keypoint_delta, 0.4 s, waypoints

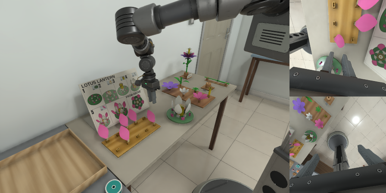R 594 9 928, 0 100 0, 99 0 16, 110. L 44 472 801, 14 99 -9, -54 15 83, 24. Base. Camera 623, 0 49 87, 100 0 0

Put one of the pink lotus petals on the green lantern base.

R500500500 L476524502493500481508496494 B500500500
